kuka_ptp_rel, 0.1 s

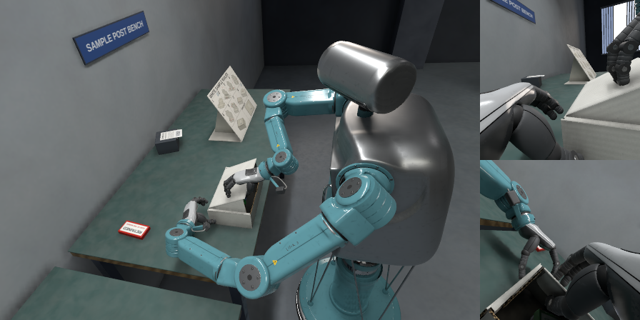R joints 94 7 -107 119 16 -92 106, 462 70 915, 40 11 -91, 88 23 42, 27, tips 15 31 124, 21 72 125, 4 73 125. L joints 56 30 -46 60 119 -63 -42, 565 113 850, -29 -66 -70, -67 66 -34, 68, tips 15 -6 125, 21 -88 125, 4 -88 125. Torso joints 256. Base. Camera 164 693 1604, 31 -73 -61, -94 -32 -10

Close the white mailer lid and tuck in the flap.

R: PTP_REL {A1 0.35, A2 0.39, A3 0.79, A4 -0.71, A5 2.86, A6 1.62, A7 -0.81}
R: GRIP(24.9)
R: SET_thumb({thumb_x 0.2, thumb_y -1.6, thumb_z 0.2})
R: SET_index({index_x -0.9, index_y 1.8, index_z 0.4})
L: PTP_REL {A1 -0.02, A2 -0.19, A3 0.01, A4 -0.48, A5 0.05, A6 -0.14, A7 -0.32}
L: GRIP(67.8)
SET_torso({t1 1.1})
